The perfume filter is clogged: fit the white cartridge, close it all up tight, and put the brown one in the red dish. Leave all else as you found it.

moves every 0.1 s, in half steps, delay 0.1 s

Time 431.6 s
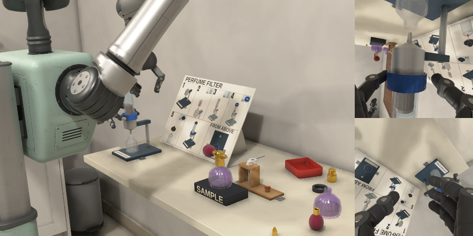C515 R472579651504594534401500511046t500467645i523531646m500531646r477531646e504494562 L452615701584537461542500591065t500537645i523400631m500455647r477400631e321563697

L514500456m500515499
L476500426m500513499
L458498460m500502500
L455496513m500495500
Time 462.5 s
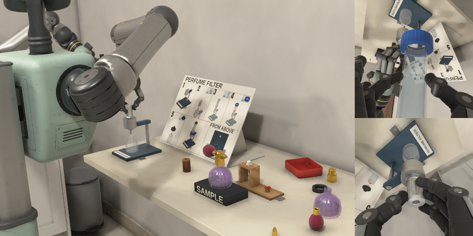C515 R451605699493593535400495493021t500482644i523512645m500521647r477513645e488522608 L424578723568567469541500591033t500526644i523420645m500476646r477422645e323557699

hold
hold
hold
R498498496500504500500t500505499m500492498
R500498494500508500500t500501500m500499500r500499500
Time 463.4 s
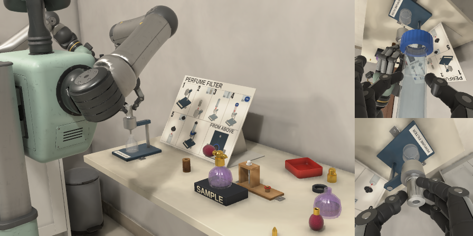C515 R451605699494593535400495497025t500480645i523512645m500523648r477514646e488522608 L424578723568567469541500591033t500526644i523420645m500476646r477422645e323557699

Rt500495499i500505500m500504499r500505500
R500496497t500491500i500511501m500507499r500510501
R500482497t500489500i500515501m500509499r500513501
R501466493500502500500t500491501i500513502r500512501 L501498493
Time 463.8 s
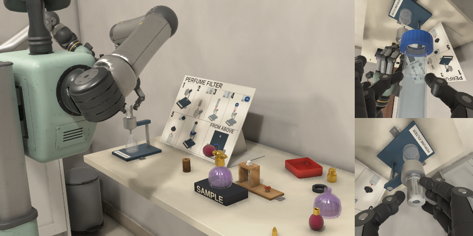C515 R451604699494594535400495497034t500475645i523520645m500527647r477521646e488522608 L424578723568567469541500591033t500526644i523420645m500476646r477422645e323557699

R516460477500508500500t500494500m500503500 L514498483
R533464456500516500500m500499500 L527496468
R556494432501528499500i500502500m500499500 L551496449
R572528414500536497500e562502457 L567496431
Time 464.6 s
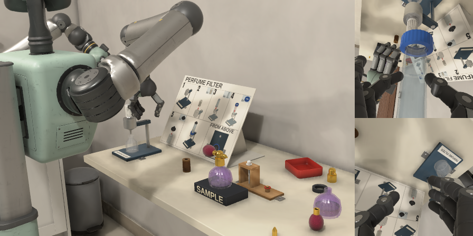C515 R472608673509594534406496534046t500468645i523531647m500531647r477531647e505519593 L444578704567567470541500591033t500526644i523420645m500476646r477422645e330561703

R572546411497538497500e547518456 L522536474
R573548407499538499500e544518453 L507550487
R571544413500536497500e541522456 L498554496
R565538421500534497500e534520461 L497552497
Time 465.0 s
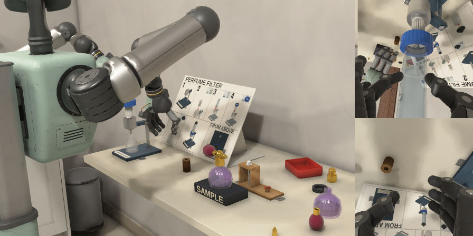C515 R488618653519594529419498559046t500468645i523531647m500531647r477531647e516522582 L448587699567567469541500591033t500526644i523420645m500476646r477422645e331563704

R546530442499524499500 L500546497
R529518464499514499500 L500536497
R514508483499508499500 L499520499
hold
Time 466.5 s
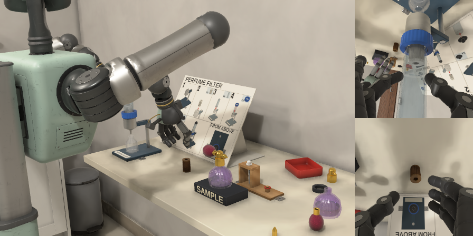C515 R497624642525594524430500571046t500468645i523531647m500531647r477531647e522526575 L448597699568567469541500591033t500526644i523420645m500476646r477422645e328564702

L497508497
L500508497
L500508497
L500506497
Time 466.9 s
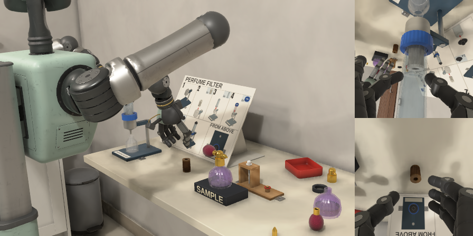C515 R497624643525594524430500571046t500468645i523531647m500531647r477531647e522526575 L448600699568567469541500591033t500526644i523420645m500476646r477422645e327564701

L498506496
L498508496
L498508496
L497510497
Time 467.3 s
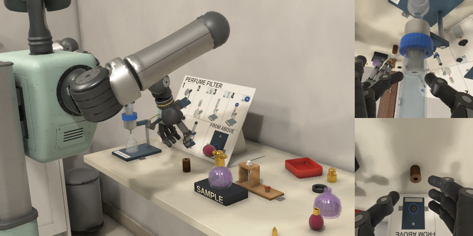C515 R497624642525594524430500571046t500468645i523531647m500531647r477531647e522526575 L448601699568567469541500591033t500527644i523420645m500476646r477422645e327564701

L500498497500500500500
L498496496
hold
hold
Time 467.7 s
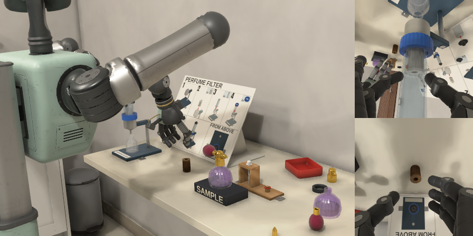C515 R497624643525594524430500571046t500468645i523531647m500531647r477531647e522526575 L448601699568566469541500591033t500526644i523420645m500476646r477422645e327564701

hold
hold
R503510500t500502500i500498500m500498500r500498500 L497502497t500484495m500522493
R504524504t500503500 L497504497t500495499m500507499
R509542508t500501500m500499500 L498504496500500503500t500501500m500499500
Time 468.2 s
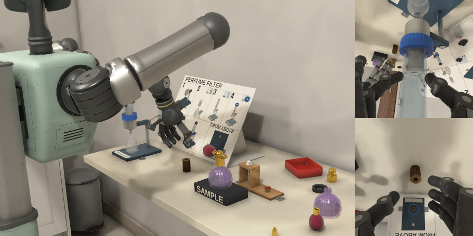C515 R497626643525594524430500572045t500468645i523530647m500530647r477530647e522526575 L448601699568566470541500591033t500527644i523420645m500476646r477422645e326564701

R513556512t500501500m500499500
R516562515
R515560514t500502500i500498500m500498500r500498500 L497500497499500499500t500500499m500499500
R510548510t500505500i500494500m500495500r500495500e502528513 L487502502498500496500t500503500m500497500
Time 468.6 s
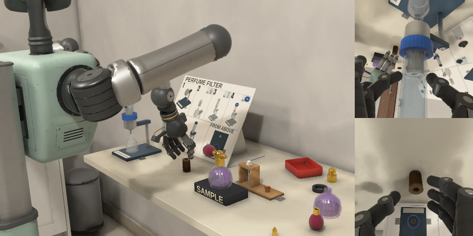C515 R500638646525594524430500572042t500469645i523529647m500529647r477529647e523534579 L448601699568567469541500591037t500529645i523420645m500474646r477422645e327564701

R506530505t500508500i500491500m500492500r500491500 L476510505497500492500t500507500i500492495m500492500r500491495
R501514501t500511500i500489500m500490500r500489500 L459524506494500480500t500510500i500487492m500489500r500484491
Rt500511500i500493500m500489500r500489500 L446540502489500471500t500508500i500483489m500492500r500483490
Rt500505500i500494500m500495500r500494500 L450550489485500464500i500485490r500488492
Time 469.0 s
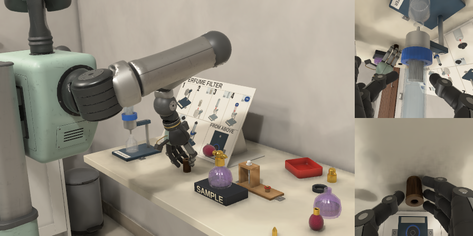C515 R502644648525594524430500571026t500478645i523520647m500521647r477519647e523539581 L442605701574559467541500591052t500536645i523412640m500466646r477412639e319557696

Rt500501499i500499499m500499499r500499499 L465554476485500464500t500502500i500490492r500491493
Rt500504498i500498499m500496498r500500499 L492536476491500475500i500494495r500493495
Rt500509496i500497498m500494497r500498498 L515514484495500487500
Rt500510497i500496499m500493498r500497499 L535502495r500497498
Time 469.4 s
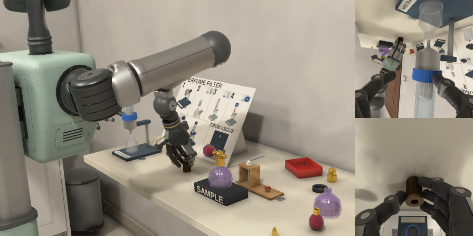C515 R502644648525594524430500571024t500479645i523516646m500521647r477516646e523539581 L437614697584539462541500591058t500539645i523399630m500464646r477399631e313549690

Rm500492498r500497499 L548500498r500499499
L556498487t500498501
Ri500498500m500489497r500498500 L557498471t500495501
Rm500488497r500498500 L549498456t500492501r500498498
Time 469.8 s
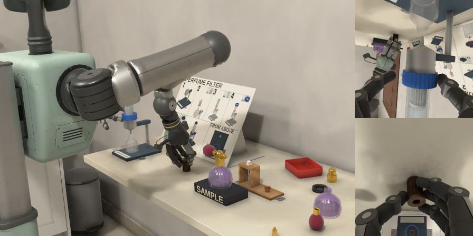C515 R502644648525594524430500571022t500482644i523513645m500522647r477513645e523539581 L446615698585537463540500592065t500546645i523398629m500464646r477399631e316556694

L540498455t500489500
L534496505t500487500
L527496553t500485499
L495494553t500491499
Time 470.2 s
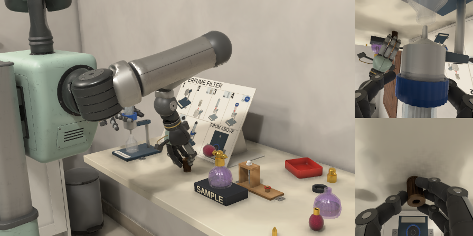C515 R502644647525594524430500572022t500482644i523511645m500522647r477511645e523539581 L455615697584537461542500591059t500540645i523398629m500464646r477399631e321564698

L461498518t500500499
L447498513t500503500m500503500
L450498524t500504500m500507500
L460498540m500509500
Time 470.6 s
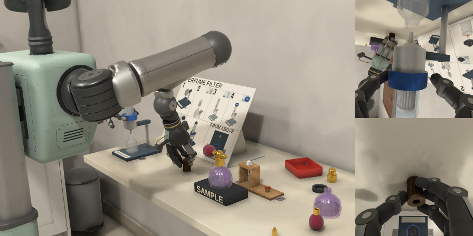C515 R502644647525594524430500572022t500482644i523511645m500522647r477511645e523539581 L448614702584537461541501591063t500536645i523398629m500456647r477399631e320562697

L470498538m500511499
L468498478m500513499
L470500417m500512499
L496496428m500503500
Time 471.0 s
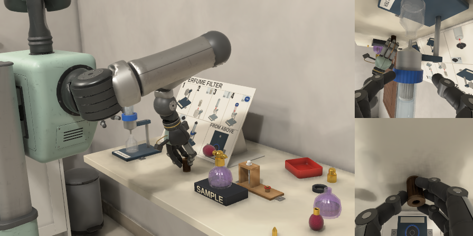C515 R502644648525594524430500571022t500482644i523511645m500522647r477511645e523539581 L440615703584538462541501591055t500538645i523398629m500465646r477399631e316556694

L529496475m500497500
L552498486
L559498475t500494501
Ri500499500m500487496r500499500 L551496457t500491501m500498501
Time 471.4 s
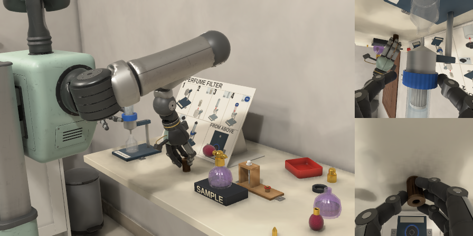C515 R502644648525594524430500571022t500482644i523511645m500522647r477511645e523539581 L446615698585538463540500592064t500546645i523398629m500465646r477399631e316556694

L541496453t500489500
L535496503t500487500
L527496553t500484499
L495496555t500489499
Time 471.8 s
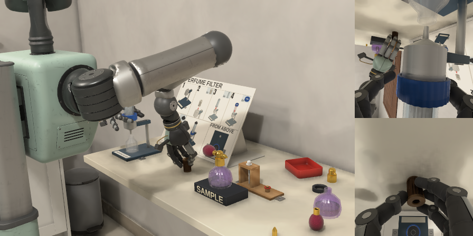C515 R502644647525594524430500572022t500482644i523511645m500522647r477510645e523539581 L455615696584538461542500591059t500540645i523398629m500463647r477399631e321564698

L461498524t500499500
L447498513t500504500m500502499
L448498523m500507498
L460498540m500509498
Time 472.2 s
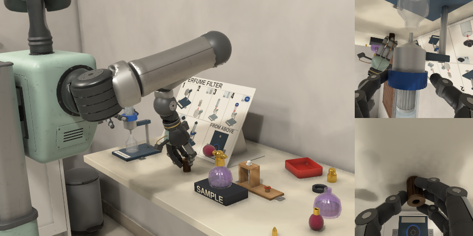C515 R502644647525594524430500572022t500482644i523511645m500522647r477510645e523539581 L448615702584538462541501591062t500536645i523398629m500456647r477399630e320562697

L470498538m500511499
L470500480m500512499
L470500417m500511499
L498496429m500502500
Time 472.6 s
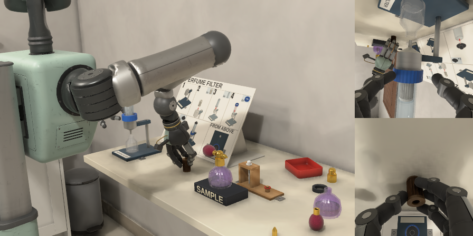C515 R502644648525594524430500571022t500482644i523511645m500522647r477510645e523539581 L441615703584538462541501591055t500538645i523398629m500465646r477399630e316556694

L526496475m500497501
L531498493
Lt500494500
L508496488t500492500m500498500
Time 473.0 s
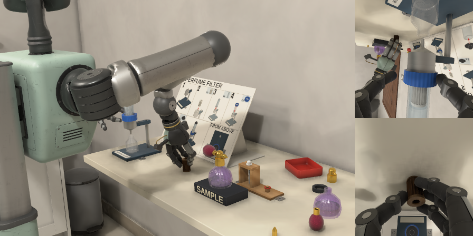C515 R502644648525594524430500571022t500482644i523511645m500522647r477510645e523539581 L443615699585538463540500592062t500544645i523398629m500465646r477399630e316554694

Lt500491500
Lt500490500
Lt500488500
R500488497 L512498487t500487500
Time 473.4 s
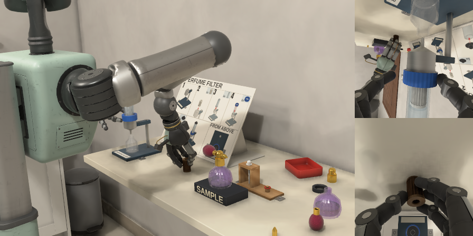C515 R502644648525594524430500572022t500482644i523511645m500522647r477510645e523539581 L444615699585538463540500592064t500545645i523398629m500463646r477399630e316554694

R501470496 L532498478t500486499
R507442493 L544498465t500485499
R518412489 L544498448t500483499
R548404484 L539496473t500482498
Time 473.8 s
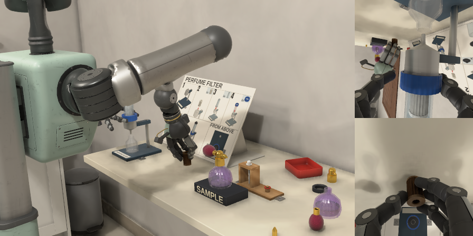C515 R503636647525594524430500571022t500482644i523511645m500522647r477510645e524535579 L450615696585538463540500592064t500545645i523398629m500463646r477399630e318559696

R587428474500502500500e520464426 L533496529t500481498
R616450469 L512496555t500483498
R631466469500502500500 L476498538t500497500
R632474470500504500500 L454498514t500507501
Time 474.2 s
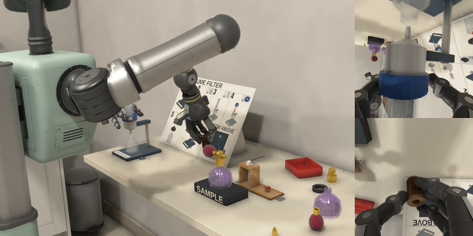C515 R523621642524594524431500572022t500482644i523511645m500522647r477510645e527527563 L455615701584537461542500591050t500528644i523398629m500461647r477399630e323567699

R629474470e512502446 L447498519t500510501
R629472470499502499500e508500456 L453500533t500509501m500508500
R629474470499502499500e506502467 L465500546m500510499
R631476472e505506477 L469500515m500511499
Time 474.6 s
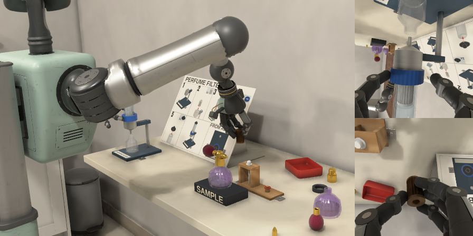C515 R551616636525594523432500573022t500482644i523511645m500522647r477510645e531528549 L445615705584538462541501591063t500536645i523398629m500456647r477398630e318559696

R633476472501504499500e502504489 L467500444m500512499
R628474469 L480498416m500506500e477462478
R622472466501502499500m500486496 L513496451m500499501
R600478473 L542496484m500497501
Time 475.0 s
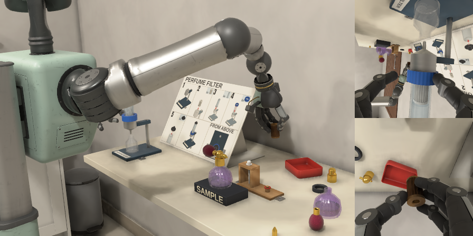C515 R579611630525594523433500575022t500482644i523511645m500522647r477510645e531529546 L440616698585538463540500592058t500542645i523398629m500467646r477398630e314552692

R569486485500502500500 L557498483t500495500m500497500
R541494489 L556498467t500492500
L545496449t500489500
R500496492 L536496476t500488499
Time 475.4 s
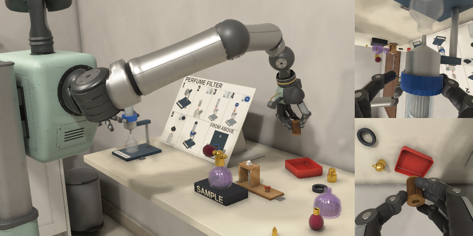C515 R593609627525594523434500575022t500482644i523511645m500521647r477510645e531530549 L450616695585538463540500591065t500546645i523398629m500464647r477398630e318559696

L535496533t500485499
L512496560t500486499
L476496538t500497500
L451500514t500503500
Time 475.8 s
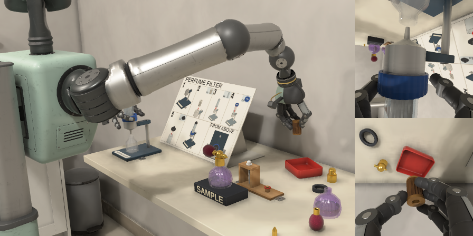C515 R592608626526594523434500575022t500482644i523511645m500521647r477510645e531530549 L456615700584537461542500591054t500535644i523398629m500463646r477398630e324567699

R499498499 L445500517
L453498533m500508499
L465500546t500502500m500510499
L475500523m500512499
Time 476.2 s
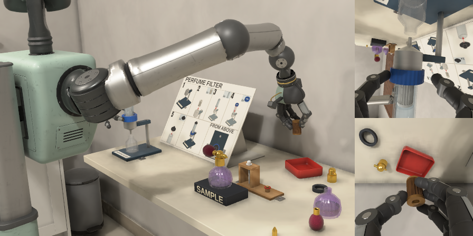C515 R592608626526594523434500575022t500482644i523511645m500521647r477510645e531530549 L445615705584538461541501591064t500537644i523398629m500456647r477398630e318560696

L489500462m500513499
L505498431m500511499
L525498447m500502500
L537498466m500496501
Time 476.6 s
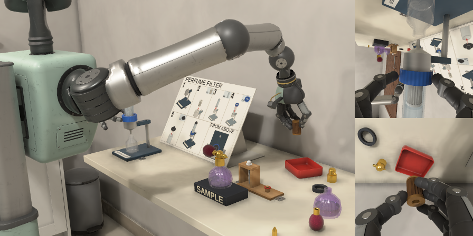C515 R592608627526594523434500575022t500482644i523511645m500521647r477510645e531530550 L444616700585538462541500591054t500540645i523398629m500468646r477398630e316556694

L537500466
L531500461t500493500
L527498454t500491500m500498500
L528498482t500489500
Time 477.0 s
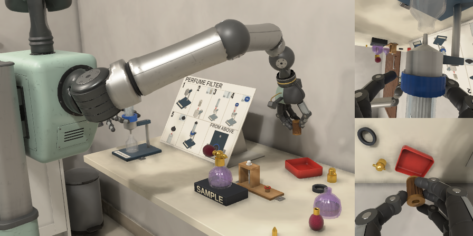C515 R593609627525594523434500575022t500482644i523511645m500521647r477510645e531530549 L451616695585538463540500592065t500546645i523398629m500464647r477398630e319561696

L529496536t500486500
L513496559t500486500
L477496536t500496500
L451500512t500502500
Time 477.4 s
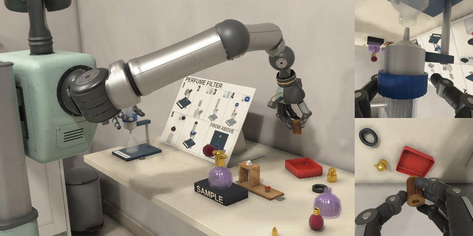C515 R593608626526594523434500575022t500482644i523511645m500521647r477510645e531530549 L455615701584537461542500591056t500535645i523398629m500461647r477398630e323567699

L443500517t500504500
L449498534m500507499
L462500549m500509499
L475500523m500512499
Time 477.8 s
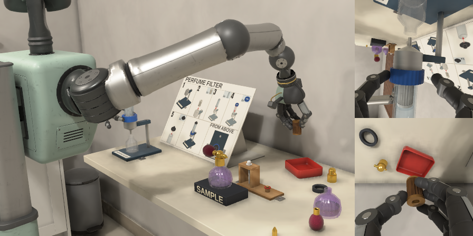C515 R592608626526594523434500575022t500482644i523511645m500521647r477510645e531530549 L445615705584538462541500591065t500537645i523398629m500455647r477398630e319560696

L487500464m500513498
L505500436t500497500m500498500r500499499
L528498458t500495500m500491500
L532496486m500490501
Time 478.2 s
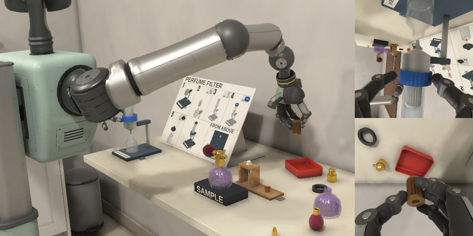C515 R592608627526594523434500575022t500482644i523511645m500521647r477510645e531530550 L444616700584538462541500591058t500538645i523398629m500462646r477399630e316556694

L520496491i500501501m500512499r500499499
L507498493t500487498i500505504m500527496r500502501
Lt500480495i500506505m500537491r500505504
Lt500478494i500506505m500533490r500506505
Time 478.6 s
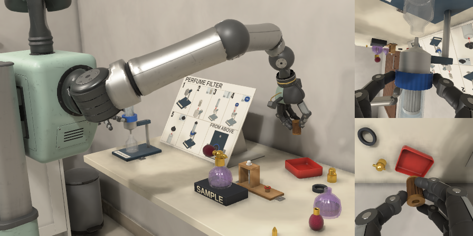C515 R592608627526594523434500575022t500482644i523511645m500521647r477510645e531530549 L447616700585538462541500591053t500536645i523400632m500466646r477402633e318559696

Lt500476494i500506505m500533490r500505504
L503498494500504500500i500506505m500532490r500504503
L503498494500514500500i500507505
L503498497501524499500r500503502
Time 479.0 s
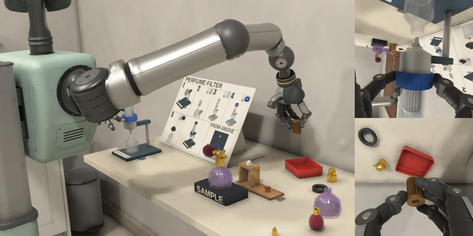C515 R592608627526594523434500575022t500482644i523511645m500521647r477510645e531530549 L447616700584538461542500591052t500536645i523407637m500466646r477408638e318560696

L503500497500530500500
L504500496500532500500t500477494i500503502
L504500496500532500500
L504498496500530500500i500503502m500533489r500501501e559536528
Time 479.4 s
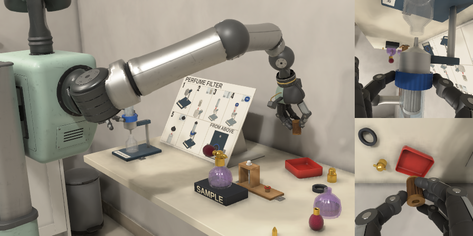C515 R592608626526594523434500575022t500482644i523511645m500521647r477510645e531530549 L448616700576538447557500582052t500536644i523411640m500466647r477411640e324568699

L503498494500524500500
L498498496500498500500i500501500
hold
Lm500536488r500499499
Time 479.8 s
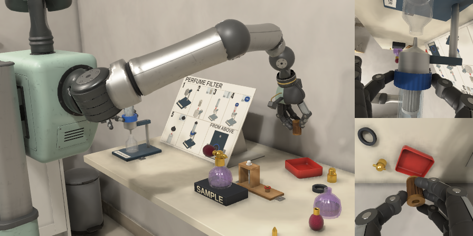C515 R593609627525594523434500575022t500482644i523511645m500521647r477510645e531530549 L448616701572537441564500577052t500534644i523415642m500465647r477413641e329571702

Li500503501m500535488
L501498496i500504502
Lt500482496m500530491
R501504499 L498498496t500492499i500499500m500513498r500498499
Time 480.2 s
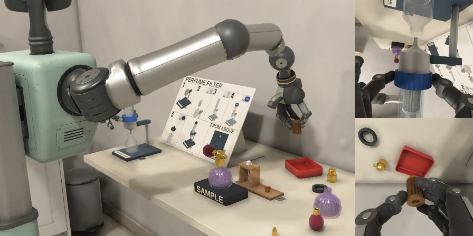C515 R592608626526594523434500575022t500482644i523511645m500521647r477510645e531530549 L448616701571537441564500577052t500535644i523417643m500465647r477415643e329570701

R504512501 L497498497t500501500i500497499m500500501r500498499
R510528507 Lm500499500
R516542512 Li500499499
R520550516 Lt500500499m500499500
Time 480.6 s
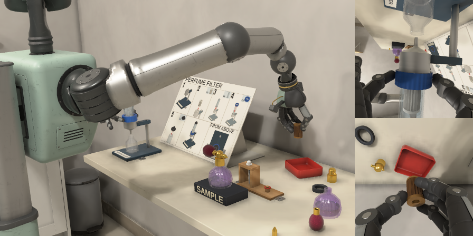C515 R594613628525594523434500575022t500482644i523511645m500521647r477510645e532532551 L447616701571537441564500577056t500537644i523415642m500463647r477414642e329570701

R522556520 L499498499t500502500i500499499m500498500r500499499
R519556518 L488498507t500506500i500494497m500494499r500495497
R517556514 L472498518t500510501i500489493m500492500r500494496
R512550508 L453494533t500511501i500489492m500491500r500487491
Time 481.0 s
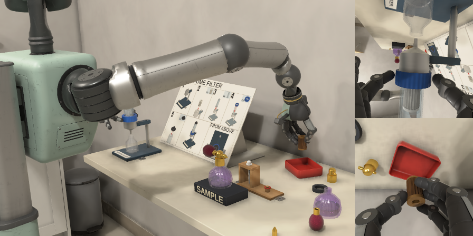C515 R599625632525594522434500575022t500482644i523511645m500521647r477510645e532539559 L446616702571537440564500577063t500540644i523411640m500460647r477413642e328570701

R504546504 L439490544i500494495r500491493
R501544501 L432474552i500495496r500495496
R501544499 L432454552m500498499r500496497
R500534497 L449452537r500495496
